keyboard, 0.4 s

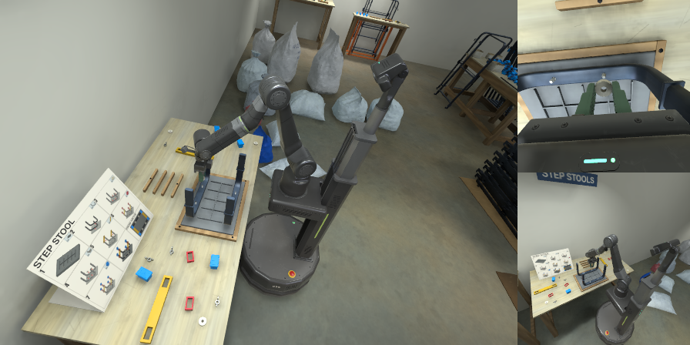R -127 932 911, 0 100 0, 13 0 99, 26. Base. Camera 1047, 11 68 72, 99 -16 0

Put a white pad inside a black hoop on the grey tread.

> d1 f31 s1 x25
